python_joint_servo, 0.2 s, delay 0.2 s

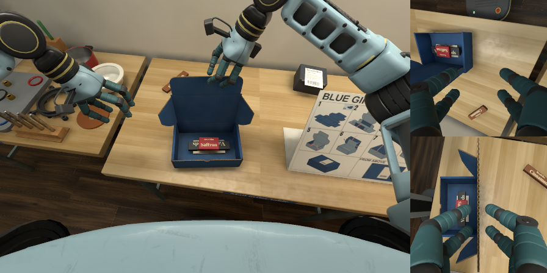R joints 79 31 -66 91 95 -88 57, 500 -35 291, -2 42 -91, 100 2 -1, 19, tips 19 -18 131, 19 17 131, -19 18 131, -19 -17 131. L joints 57 71 -48 117 100 -90 -46, 414 236 254, 0 -34 -94, 0 94 -34, 58, tips 18 37 131, 19 -37 131, -19 -37 131, -19 37 131. Torso joints 769. Base. Head 0 60. Camera 120 1 632, 49 0 -87, -1 -100 0
right.servo_j([1.386, 0.541, -1.158, 1.585, 1.653, -1.528, 0.999])
right.gripper.move(0.019)
right.move_thumb(0.019, -0.018, 0.131)
right.move_index(0.019, 0.017, 0.131)
right.move_middle(-0.019, 0.018, 0.131)
right.move_ring(-0.019, -0.017, 0.131)
left.servo_j([0.991, 1.237, -0.839, 2.050, 1.745, -1.568, -0.801])
left.gripper.move(0.058)
left.move_thumb(0.018, 0.037, 0.131)
left.move_index(0.019, -0.037, 0.131)
left.move_middle(-0.019, -0.037, 0.131)
left.move_ring(-0.019, 0.037, 0.131)
torso.move(0.769)
base.move(0.000, 0.000, 0.000)
head.move(-0.008, 1.055)

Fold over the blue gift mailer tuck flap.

right.servo_j([1.362, 0.528, -1.173, 1.585, 1.629, -1.503, 1.001])
right.gripper.move(0.006)
right.move_thumb(0.019, -0.013, 0.131)
right.move_index(0.019, 0.009, 0.131)
right.move_middle(-0.019, 0.012, 0.131)
right.move_ring(-0.019, -0.009, 0.131)
left.servo_j([0.989, 1.240, -0.840, 2.054, 1.745, -1.565, -0.800])
left.move_ring(-0.019, 0.038, 0.131)
